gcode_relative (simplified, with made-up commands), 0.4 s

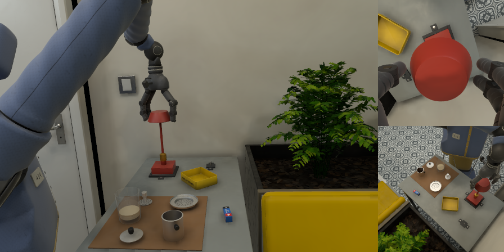R 598 198 1069, 1 1 -100, -59 81 0, 111, tips 0 -67 177, 15 66 178, -15 66 178. Base. Camera 297 -928 1279, 35 91 -22, 93 -37 -6

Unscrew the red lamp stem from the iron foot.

G91 G1 X0.4 Y-0.1 Z0.0 A0.3 B-0.1 C-43.5 S111.1
